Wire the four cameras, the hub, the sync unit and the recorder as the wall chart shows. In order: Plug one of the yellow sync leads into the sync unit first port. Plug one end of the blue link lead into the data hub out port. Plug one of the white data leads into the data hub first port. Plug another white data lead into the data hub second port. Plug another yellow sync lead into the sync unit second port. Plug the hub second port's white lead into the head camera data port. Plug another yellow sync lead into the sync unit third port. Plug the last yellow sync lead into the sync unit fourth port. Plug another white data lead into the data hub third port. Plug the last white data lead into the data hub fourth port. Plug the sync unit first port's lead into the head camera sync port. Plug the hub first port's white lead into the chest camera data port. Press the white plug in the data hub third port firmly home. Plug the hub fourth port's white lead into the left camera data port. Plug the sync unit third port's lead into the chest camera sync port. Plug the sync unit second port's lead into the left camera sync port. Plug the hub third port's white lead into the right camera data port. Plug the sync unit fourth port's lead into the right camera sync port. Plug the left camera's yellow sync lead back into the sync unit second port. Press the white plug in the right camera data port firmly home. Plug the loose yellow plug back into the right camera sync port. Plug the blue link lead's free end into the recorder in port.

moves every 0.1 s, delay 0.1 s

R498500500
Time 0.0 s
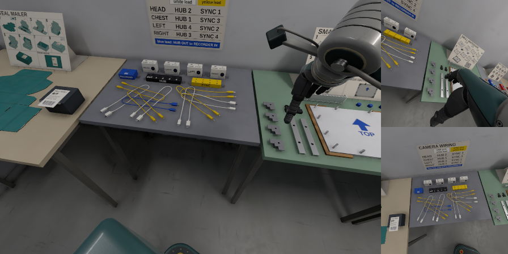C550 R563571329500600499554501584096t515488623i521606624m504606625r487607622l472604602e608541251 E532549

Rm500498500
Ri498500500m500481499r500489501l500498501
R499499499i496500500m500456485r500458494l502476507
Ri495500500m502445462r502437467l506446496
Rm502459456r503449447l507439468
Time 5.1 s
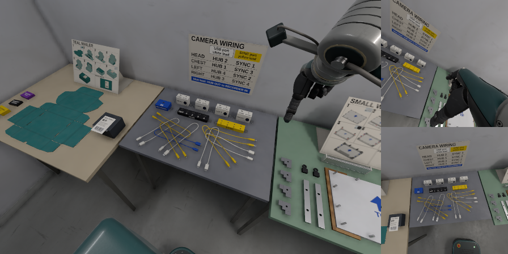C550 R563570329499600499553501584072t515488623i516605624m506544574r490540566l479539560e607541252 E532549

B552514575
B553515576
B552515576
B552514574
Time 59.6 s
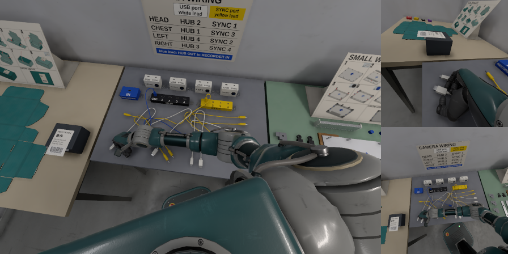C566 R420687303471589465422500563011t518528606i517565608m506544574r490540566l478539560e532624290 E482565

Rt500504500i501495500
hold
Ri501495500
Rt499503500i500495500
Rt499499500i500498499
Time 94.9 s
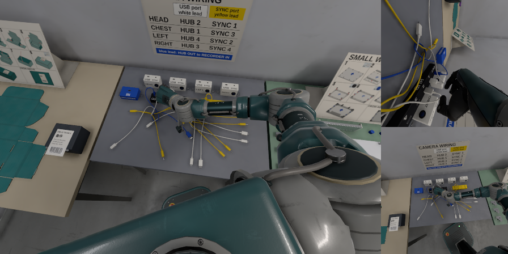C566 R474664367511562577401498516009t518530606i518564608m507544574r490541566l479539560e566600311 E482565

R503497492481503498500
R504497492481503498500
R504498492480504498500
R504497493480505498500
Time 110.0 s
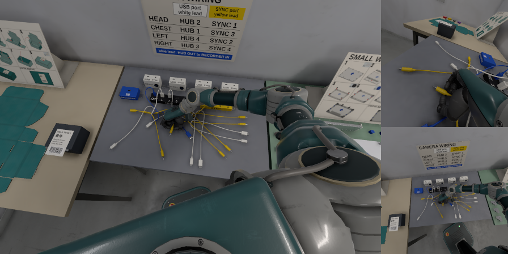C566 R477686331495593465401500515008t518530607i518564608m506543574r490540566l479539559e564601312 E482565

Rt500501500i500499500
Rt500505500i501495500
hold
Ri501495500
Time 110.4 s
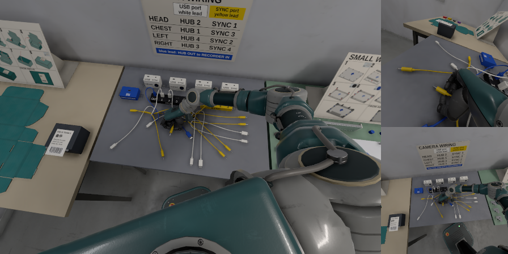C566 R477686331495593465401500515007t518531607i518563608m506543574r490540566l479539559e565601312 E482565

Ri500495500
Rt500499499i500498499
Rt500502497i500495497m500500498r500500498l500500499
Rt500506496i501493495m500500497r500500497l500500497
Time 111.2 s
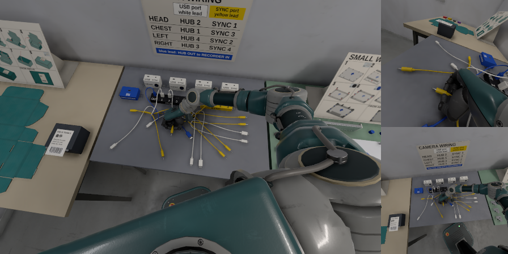C566 R477686331495593464401500515000t518535605i520556607m506543570r491540562l479539556e565601312 E482565

Rm500500497r500500497l500500498
Rt501507497i501492496m500500497l500500498
R499498499t501512494i501488493m500500497r499500497l500501498
R499496499t502516491i502485490m500500497r499501498
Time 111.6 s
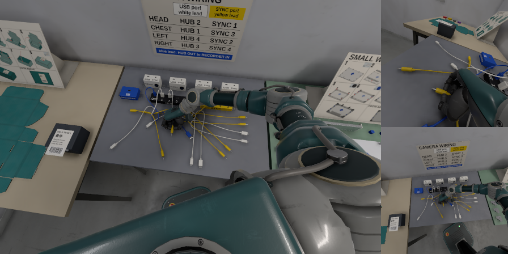C566 R477686330495593464401500515000t518535606i521556608m506543566r490540559l479540553e565601312 E482565

R500492500m500501498l500501499
R500489500501500500500t503517491i500484490m500501498r500501499l500501499
R502484501502500500500r500501498l500501499
R505481502504500500500m500501499l500501499
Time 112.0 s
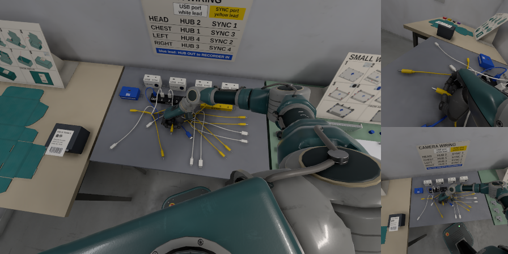C566 R477682331495594466401500515000t517536606i519556608m506544563r490541557l478541552e567598312 E482565

R509480503507499500500
R513480503511499499500r500502499e521480503
R518481503514499498500e525477501
R521482503517499499500e527477497
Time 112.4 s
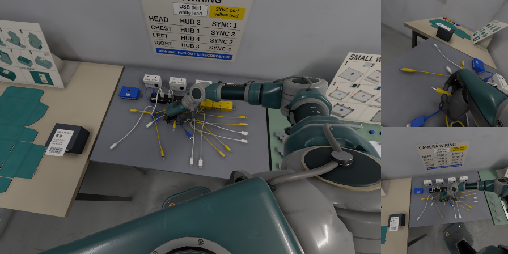C566 R483674333496598479401499514000t517536606i519556608m506545563r490543556l478542551e575590313 E482565

R523484503519499499500
R524485503519498499500
R524488502519498499500
R524489503520499499500
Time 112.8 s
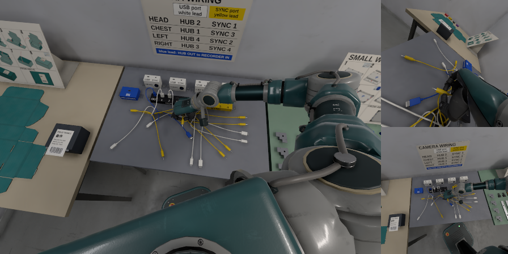C566 R493669336498600506401497511000t517536606i519556608m506545563r490543556l478542551e587584309 E482565

R524490503520499499500
R524491503520499499500
R524492503520499499500
R524493503520499499500
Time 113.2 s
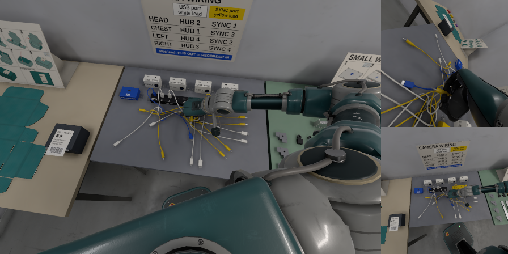C566 R503665339498594533400495508000t517536606i519556608m506545563r490543556l478542551e597583299 E482565

R525493503520499499500
R525493503520499500500
R524494503520500500500
R524496504521500500500
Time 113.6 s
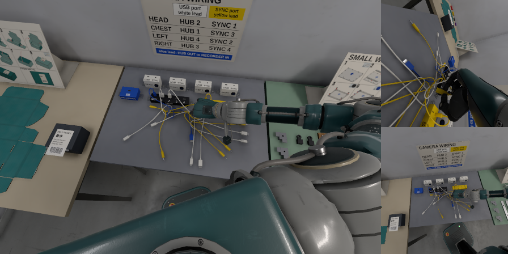C566 R512662342498584555400494506000t517536606i519556608m506545563r490543556l478542551e603584290 E482565

R523498504521500500500
R524500504521499500500
R524502505520500500500
R526504508518500500500
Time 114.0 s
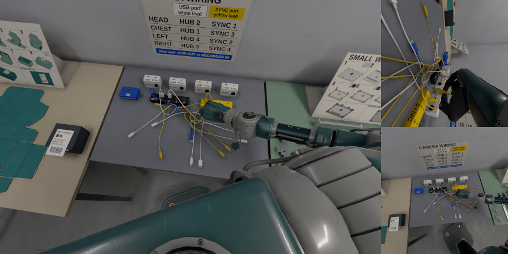C566 R521661345497565576400492503000t516536606i519556608m506545563r490543556l478542551e607590273 E482565

R528505515515501499500
R529505523512501499500
R524505530508501499500
R518507534505501500500e477526499
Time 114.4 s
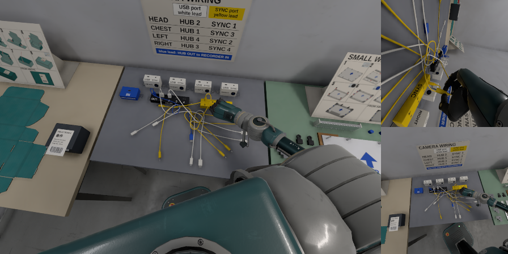C566 R533663354497549587400491502000t516536606i519556608m506545563r490543556l478542551e599607250 E482565

R509508534
R499509528
R490507520
R484507512
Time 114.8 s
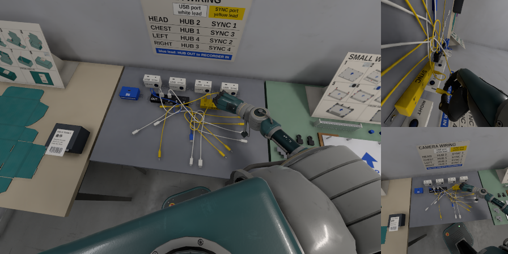C566 R534666366497547588400491502000t517536606i519556608m506545563r490543556l478542551e592613256 E482565

R482505506
R484502503
R489500501
R494500501
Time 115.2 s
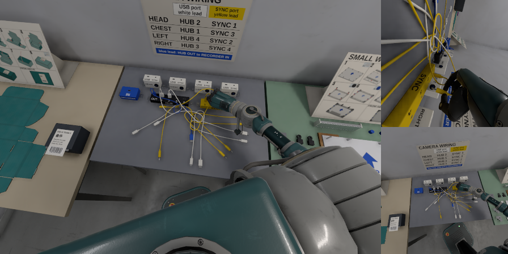C566 R528668368498546589400491502000t517536606i519556608m506545563r490543556l478542551e590615260 E482565

R497500500
R498499499
hold
hold
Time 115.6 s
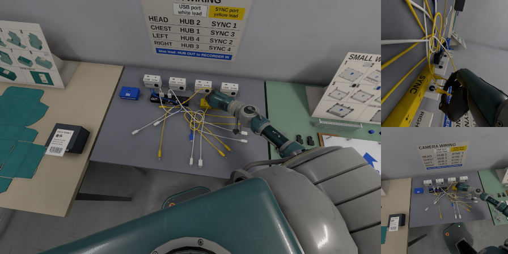C566 R528668368498547588400491502000t517536606i519556608m506545563r490543556l478542551e590615260 E482565

hold
R499500499502500500500
R498502499505500501500
R497505499506500501500t504517490
R497506498506500501500
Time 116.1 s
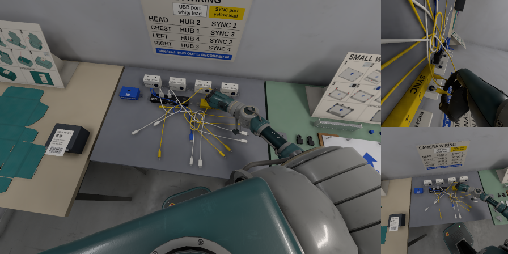C566 R527668369497544590400490502000t517536606i519556608m506545563r490543556l478542551e586618258 E482565

R498506499505500501500
R499507498
R499507499
R499506499
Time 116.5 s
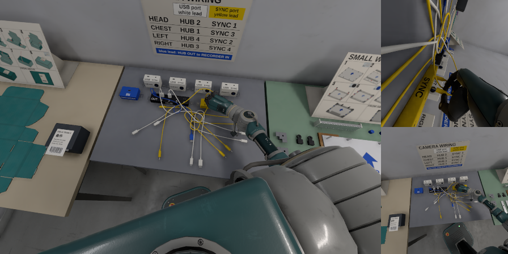C566 R527671369497538592401489501000t517536606i519556608m506545563r490543556l478542551e578624253 E482565

R500506498
R500507497
R500507497
hold
